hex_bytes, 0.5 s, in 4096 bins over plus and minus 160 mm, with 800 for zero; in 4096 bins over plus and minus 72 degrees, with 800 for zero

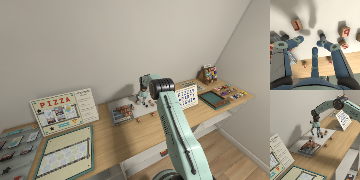R 75 669 661, -2 100 -1, 93 2 -37, 31, tips 0 -44 147, 12 7 147, -12 7 147. Base. Camera 736, 0 62 79, 100 0 0

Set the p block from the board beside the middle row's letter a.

ABEB34853800811CAFC7B800800800800800800800800800800800800
